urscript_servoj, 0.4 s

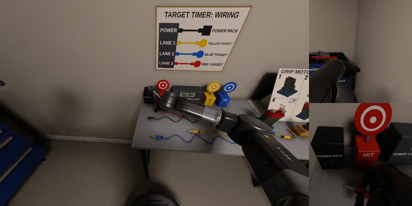R joints 73 23 -76 95 -143 79 -70, 573 -15 27, 12 44 -89, 86 -50 -13, 2, tips 18 36 106, 18 59 107, 6 45 63, -10 43 56, -22 42 51. L joints 66 103 -23 138 49 -96 118, 362 482 377, 78 16 -60, -9 -93 -36, 96, tips 15 12 123, 21 -106 124, 4 -106 125, -13 -107 122, -28 -104 102. Torso joints 256. Base. Head 0 38. Camera 113 2 502, 74 0 -67, 0 -100 0
servoj([1.2798, 0.4036, -1.3278, 1.6510, -2.4914, 1.3824, -1.2276]) # right
rq_move(250) # right
set_thumb([0.018, 0.036, 0.106]) # right
set_index([0.018, 0.059, 0.107]) # right
set_middle([0.006, 0.045, 0.063]) # right
set_ring([-0.010, 0.043, 0.056]) # right
set_little([-0.022, 0.042, 0.051]) # right
servoj([1.1602, 1.7896, -0.4069, 2.4096, 0.8544, -1.6755, 2.0566]) # left
rq_move(0) # left
set_thumb([0.015, 0.012, 0.123]) # left
set_index([0.021, -0.106, 0.124]) # left
set_middle([0.004, -0.106, 0.125]) # left
set_ring([-0.013, -0.107, 0.122]) # left
set_little([-0.028, -0.104, 0.102]) # left
set_torso([0.256])
set_base([0.000, 0.000, 0.0000])
set_head([-0.0004, 0.6640])

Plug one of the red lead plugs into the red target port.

servoj([1.2736, 0.3632, -1.2816, 1.6988, -2.4906, 1.6243, -0.9403]) # right
rq_move(255) # right
set_thumb([0.019, 0.039, 0.105]) # right
set_index([0.019, 0.055, 0.105]) # right
set_ring([-0.010, 0.044, 0.055]) # right
set_little([-0.021, 0.042, 0.051]) # right
set_head([0.0008, 0.6635])
